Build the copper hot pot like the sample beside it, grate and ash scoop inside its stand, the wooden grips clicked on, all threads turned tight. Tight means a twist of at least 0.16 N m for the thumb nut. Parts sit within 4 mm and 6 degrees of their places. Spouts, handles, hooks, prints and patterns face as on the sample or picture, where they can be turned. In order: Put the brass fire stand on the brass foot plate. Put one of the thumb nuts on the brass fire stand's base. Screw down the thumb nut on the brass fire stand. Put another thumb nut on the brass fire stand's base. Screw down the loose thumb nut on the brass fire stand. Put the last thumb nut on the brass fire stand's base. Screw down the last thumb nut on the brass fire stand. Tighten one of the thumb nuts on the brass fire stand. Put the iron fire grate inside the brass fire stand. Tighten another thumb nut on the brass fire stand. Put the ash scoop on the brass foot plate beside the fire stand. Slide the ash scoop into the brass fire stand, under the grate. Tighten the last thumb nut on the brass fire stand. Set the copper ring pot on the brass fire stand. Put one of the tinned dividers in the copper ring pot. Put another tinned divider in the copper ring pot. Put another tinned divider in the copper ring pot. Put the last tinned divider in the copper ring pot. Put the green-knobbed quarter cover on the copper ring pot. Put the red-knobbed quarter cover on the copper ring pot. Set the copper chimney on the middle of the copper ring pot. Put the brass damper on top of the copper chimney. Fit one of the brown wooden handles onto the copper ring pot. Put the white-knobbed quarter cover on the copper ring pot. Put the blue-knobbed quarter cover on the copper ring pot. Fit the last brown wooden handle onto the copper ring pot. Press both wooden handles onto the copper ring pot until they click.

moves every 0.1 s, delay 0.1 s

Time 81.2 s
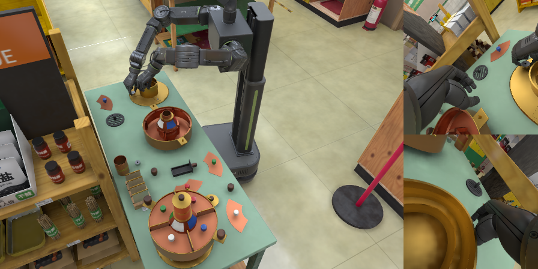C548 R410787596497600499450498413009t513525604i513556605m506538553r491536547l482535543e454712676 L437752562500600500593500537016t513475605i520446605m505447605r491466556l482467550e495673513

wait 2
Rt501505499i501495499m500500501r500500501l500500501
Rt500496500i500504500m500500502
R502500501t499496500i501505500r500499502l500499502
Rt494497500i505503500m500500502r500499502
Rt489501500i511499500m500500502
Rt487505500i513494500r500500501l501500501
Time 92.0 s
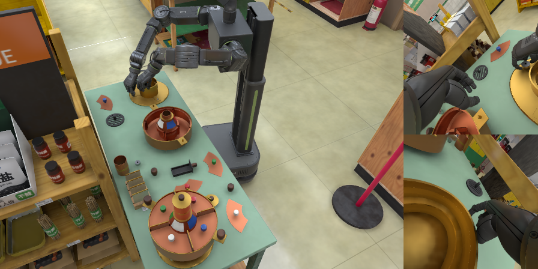C548 R410788596497600499450498413005t499527604i527553605m506538558r491534552l482534547e454712676 L437752562500600500593500537016t513475605i520446605m505447605r491466556l482467550e495673513

Rt508511498i493489497
Rt509507499i495493498
Rt509506499
Rt509507499i495494498
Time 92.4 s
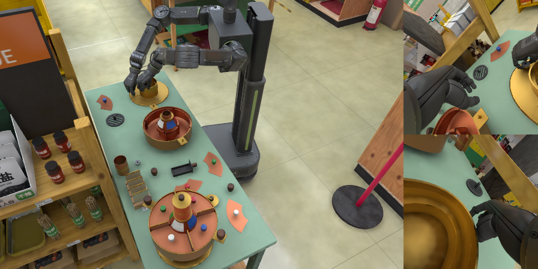C548 R410788596497600499450498413003t501528604i524551605m506538558r491534552l482534547e454712676 L437752562500600500593500537016t513475605i520446605m505447605r491466556l482467550e495673513

Rt509507498
Rt510508498i494493497
Rt510509497i494493497
Rt510510497i494492497
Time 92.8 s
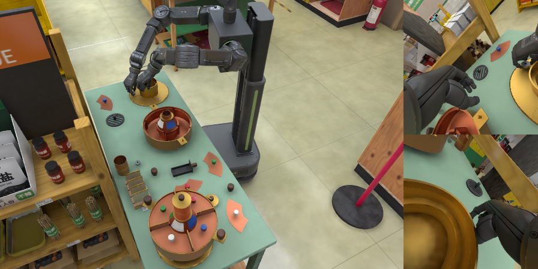C548 R410787596497600499450498413009t507525605i518555605m506538558r491534552l482534547e454712676 L437752562500600500593500537016t513475605i520446605m505447605r491466556l482467550e495673513

Rt509511496i496490497
hold
Rt502500499i498500499
Rt501497500i499503500
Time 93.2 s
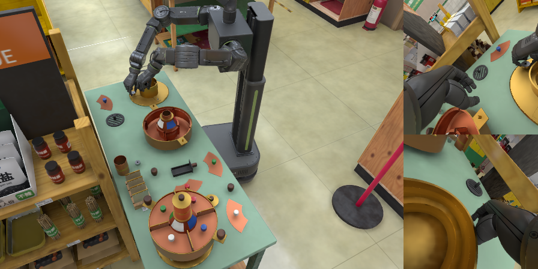C548 R410788596497600499450498413010t514524604i513556605m506538558r491534552l482534547e454712676 L437752562500600500593500537016t513475605i520446605m505447605r491466556l482467550e495673513

Rt500496500i499504500
Rt497497500i503502500
Rt491500500i509500500
Rt486504500i513496500
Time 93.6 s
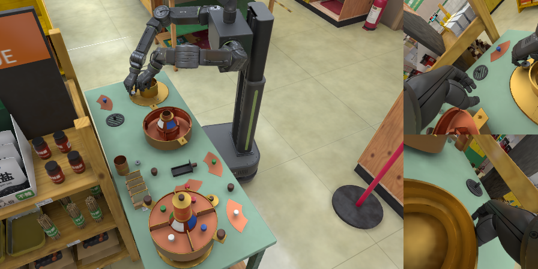C548 R410788596497600499450498413016t512520604i514560605m506538558r491534552l482534547e454712676 L437752562500600500593500537016t513475605i520446605m505447605r491466556l482467550e495673513

Rt487507500i512494500
Rt494508499i506493499
Rt502509499i498491498
Rt507510499i494489498
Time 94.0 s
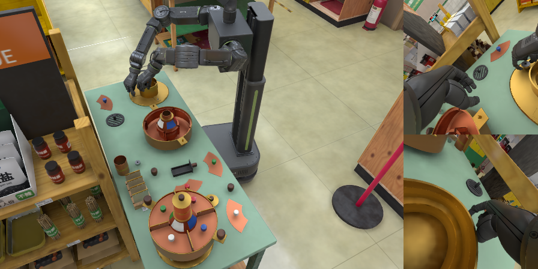C548 R410788596497600499450498413005t499528604i527553605m506538558r491534552l482534547e454712676 L437752562500600500593500537016t513475605i520446605m505447605r491466556l482467550e495673513

Rt509507500
Ri496494498
Rt509506499i495494497
Rt510507498i495494497
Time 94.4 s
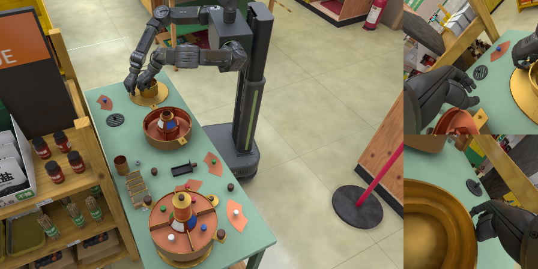C548 R410787596497600499450498413003t502528604i524551605m506538558r491534552l482534547e454712676 L437752562500600500593500537016t513475605i520446605m505447605r491466556l482467550e495673513

Ri494494497
Rt510508497i494493497
Rt510509497i494492497
Rt510510497i496491497
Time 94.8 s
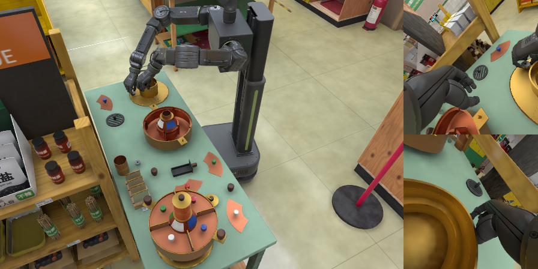C548 R410788596497600499450498413008t507525604i518555605m506538558r491534552l482534547e454712676 L437752562500600500593500537016t513475605i520446605m505447605r491466556l482467550e495673513

Ri498490497
Rt504500499i498500500
Rt502498499i499502500
Rt502495500i499504500
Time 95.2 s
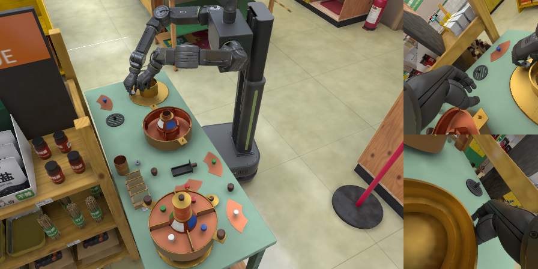C548 R410788596497600499450498413011t513524604i513557605m506538558r491534552l482534547e454712676 L437752562500600500593500537016t513475605i520446605m505447605r491466556l482467550e495673513

Rt499496500i501503500
Rt493498500i506501500
Rt487503500i512497500
Rt486506500i513494500
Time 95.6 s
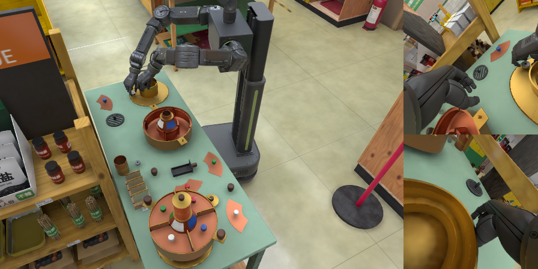C548 R410788596497600499450498413016t510520604i517560605m506538558r491534552l482534547e454712676 L437752562500600500593500537016t513475605i520446605m505447605r491466556l482467550e495673513

Rt491508499i508493499
Rt499509500i501492499
Rt506510499i496490498
Rt508510499i494490498
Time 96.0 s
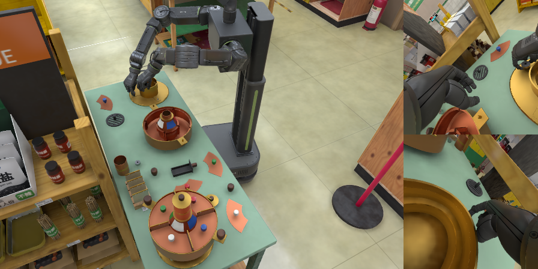C548 R410788596497600499450498413002t500529604i526550605m506538558r491534552l482534547e454712676 L437752562500600500593500537016t513475605i520446605m505447605r491466556l482467550e495673513

Rt509506499i495493498
R501500500
Rt509506499i495494497
Rt510507498i495494497
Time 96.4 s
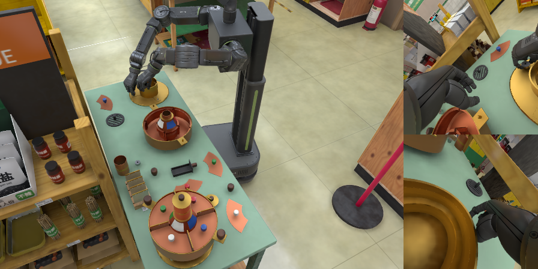C548 R410788596497600499450498413004t502528604i524551605m506538558r491534552l482534547e454712676 L437752562500600500593500537016t513475605i520446605m505447605r491466556l482467550e495673513

Rt511507498i494493497
Rt511508497i494492497
Rt510509497i494491497
Rt509510497
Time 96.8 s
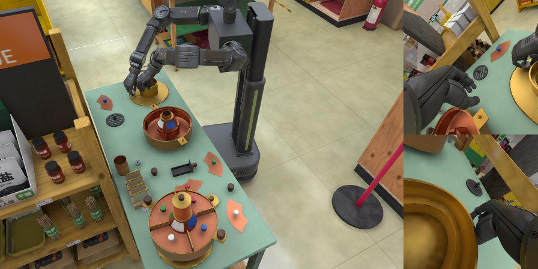C548 R410788596497600499450498413010t509524604i516556605m506538558r491534552l482534547e454712676 L437752562500600500593500537016t513475605i520446605m505447605r491466556l482467550e495673513

hold
Rt503500500i498501500
Rt502496500i499504500
Rt501496499
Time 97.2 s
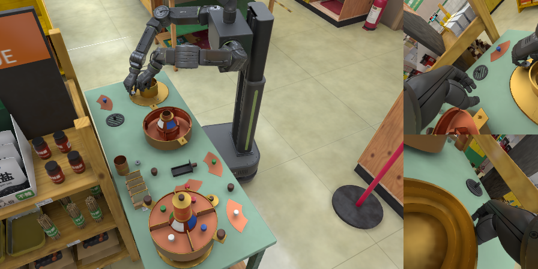C548 R410788596497600499450498413012t513523604i513558605m506538558r491534552l482534547e454712676 L437752562500600500593500537016t513475605i520446605m505447605r491466556l482467550e495673513

Rt496497499i504502499
Rt489501500i509499500
Rt486505500i513495500
Rt488507500i511493500
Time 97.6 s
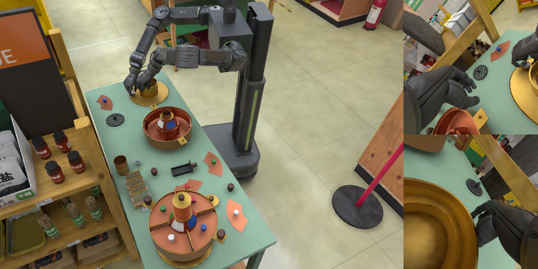C548 R410788596497600499450498413015t506521604i519559605m506538558r491534552l482534547e454712676 L437752562500600500593500537016t513475605i520446605m505447605r491466556l482467550e495673513

Rt496508500i505492499
Rt504510499i498491498
Rt508511499i494490498
Rt509507499
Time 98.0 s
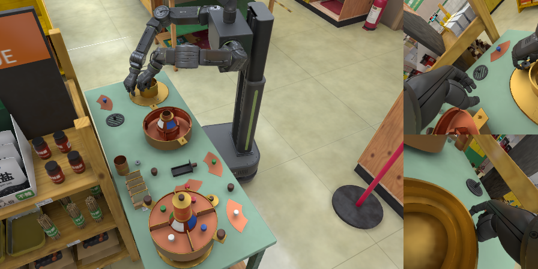C548 R410788596497600499450498413003t500529604i526550604m506538558r491534552l482534547e454712676 L437752562500600500593500537016t513475605i520446605m505447605r491466556l482467550e495673513

Ri495493498
Rt509507498i495494497
Rt509507498i494494497
Rt510508498i494493497
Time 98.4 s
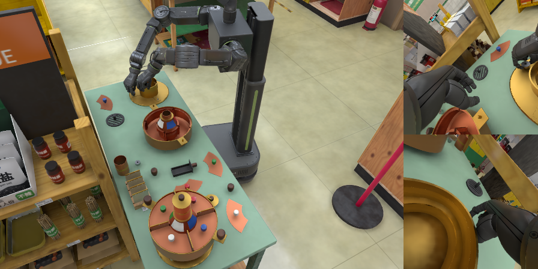C548 R410788596497600499450498413005t503527604i523552605m506538558r491534552l482534547e454712676 L437752562500600500593500537016t513475605i520446605m505447605r491466556l482467550e495673513

Rt510509497i494493497
Rt509510497i494492497
Rt508511496
Rt507512496
